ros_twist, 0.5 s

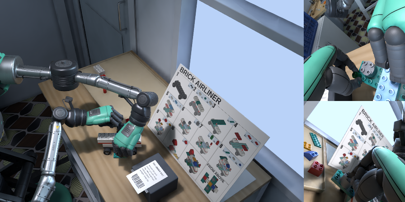R 539 86 920, 58 4 -81, 80 20 57, 0, tips 21 44 80, 17 48 125, 6 44 75, -10 40 66, -22 39 60. L 560 -35 905, -1 -1 -100, 71 70 -1, 3, tips 15 -34 123, 16 -59 124, 6 -45 63, -10 -43 56, -22 -42 51. Base. Camera 622 -628 1717, 4 72 -69, 100 -6 0

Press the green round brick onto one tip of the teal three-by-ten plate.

right_twist: {linear: {x: -0.001, y: 0.000, z: 0.008}, angular: {x: 0.00, y: 0.00, z: 0.00}}
right_gripper: {position: 0.000}
right_thumb: {thumb_x: 0.000, thumb_y: 0.000, thumb_z: 0.000}
right_index: {index_x: 0.001, index_y: 0.000, index_z: -0.001}
right_middle: {middle_x: 0.000, middle_y: 0.000, middle_z: 0.000}
right_ring: {ring_x: 0.000, ring_y: 0.000, ring_z: 0.000}
right_little: {little_x: 0.000, little_y: 0.000, little_z: 0.000}
left_twist: {linear: {x: 0.000, y: 0.000, z: 0.000}, angular: {x: 0.00, y: 0.00, z: 0.00}}
left_gripper: {position: 0.000}
left_thumb: {thumb_x: 0.000, thumb_y: 0.000, thumb_z: 0.000}
left_index: {index_x: 0.000, index_y: 0.000, index_z: 0.000}
left_middle: {middle_x: 0.000, middle_y: 0.000, middle_z: 0.000}
left_ring: {ring_x: 0.000, ring_y: 0.000, ring_z: 0.000}
left_little: {little_x: 0.000, little_y: 0.000, little_z: 0.000}
cmd_vel: {linear: {x: 0.000, y: 0.000}, angular: {z: 0.000}}
